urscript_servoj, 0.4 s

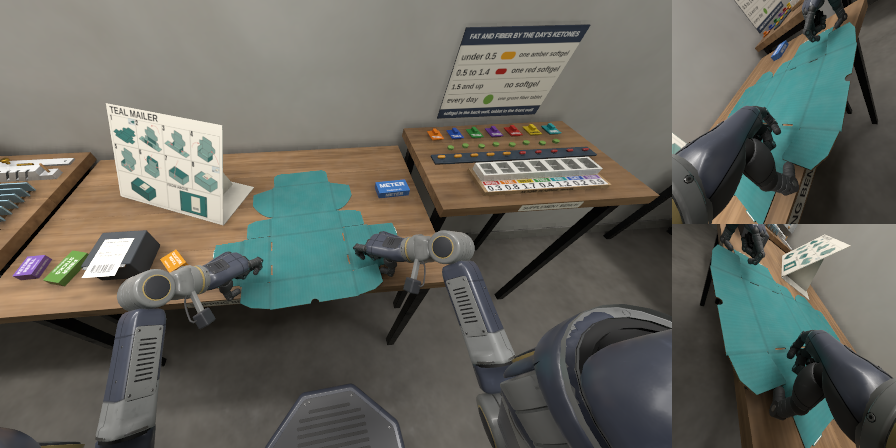R joints 84 18 -81 106 52 -73 -46, 439 -164 26, 13 13 -98, 65 74 18, 31, tips 15 14 108, 16 77 107, 6 43 75, -10 40 66, -21 39 60. L joints 84 18 -81 106 52 -74 -46, 438 163 27, 13 -13 -98, -65 74 -18, 30, tips 15 -15 107, 16 -77 107, 6 -43 75, -10 -40 66, -22 -39 59. Torso joints 566. Base. Head -9 50. Camera 107 -12 623, 63 -10 -77, -16 -99 0
servoj([1.4717, 0.3165, -1.4166, 1.8453, 0.9122, -1.2811, -0.8046]) # right
rq_move(173) # right
set_thumb([0.015, 0.014, 0.108]) # right
set_index([0.016, 0.077, 0.107]) # right
set_middle([0.006, 0.043, 0.075]) # right
set_ring([-0.010, 0.040, 0.066]) # right
set_little([-0.021, 0.039, 0.060]) # right
servoj([1.4721, 0.3066, -1.4100, 1.8488, 0.9095, -1.2903, -0.8078]) # left
rq_move(174) # left
set_thumb([0.015, -0.015, 0.107]) # left
set_index([0.016, -0.077, 0.107]) # left
set_middle([0.006, -0.043, 0.075]) # left
set_ring([-0.010, -0.040, 0.066]) # left
set_little([-0.022, -0.039, 0.059]) # left
set_torso([0.566])
set_base([0.000, 0.000, 0.0000])
set_head([-0.1614, 0.8762])

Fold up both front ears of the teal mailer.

servoj([1.3509, 0.3104, -1.3830, 1.9443, 0.8381, -1.2689, -0.6119]) # right
rq_move(187) # right
set_thumb([0.020, 0.019, 0.106]) # right
servoj([1.3692, 0.2917, -1.3886, 1.9534, 0.8265, -1.2754, -0.6318]) # left
rq_move(185) # left
set_thumb([0.020, -0.018, 0.106]) # left
set_index([0.015, -0.077, 0.107]) # left
set_middle([0.006, -0.043, 0.074]) # left
set_ring([-0.010, -0.041, 0.066]) # left
set_little([-0.021, -0.039, 0.059]) # left
set_base([0.000, 0.000, -0.0001])
